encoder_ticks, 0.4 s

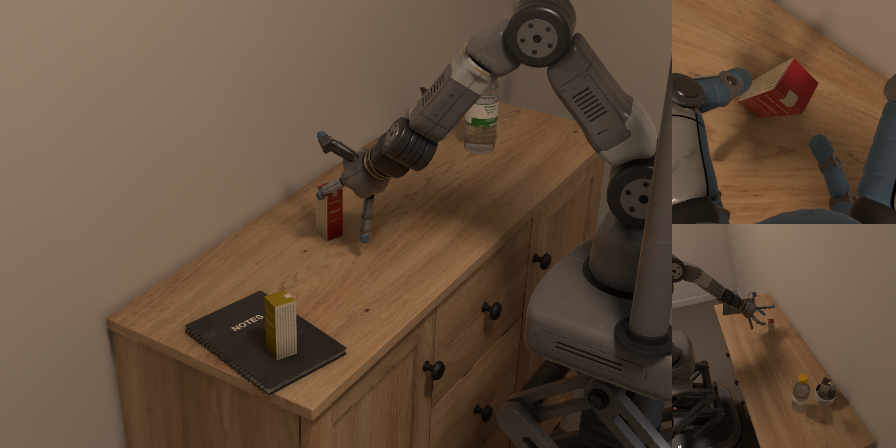R joints -18 31 115 73 -28 45, 519 57 910, 72 -23 -66, -32 -95 -2, 62, tips 0 -37 123, 94 0 110, 0 38 123, -95 0 110. Torso joints 175. Camera -421 1441 1807, 49 -71 -50, -82 -57 0
1842,2401,3351,2884,1733,2566,62,0,-37,123,94,0,110,0,38,123,-95,0,110,175

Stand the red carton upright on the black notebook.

1855,2418,3338,2858,1740,2580,60,0,-35,123,97,0,107,0,35,123,-97,0,108,175
